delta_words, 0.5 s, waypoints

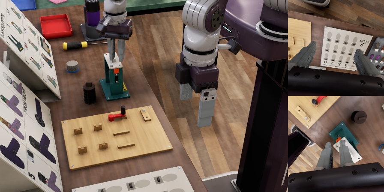R -89 608 1098, 0 100 0, -97 0 23, 20. L 113 517 697, 0 100 0, 29 0 -96, 94. Base. Camera 767, 0 57 82, 100 0 0

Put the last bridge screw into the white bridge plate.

R right 39 down 16 near 29 ccw 59 L right 0 B500500500
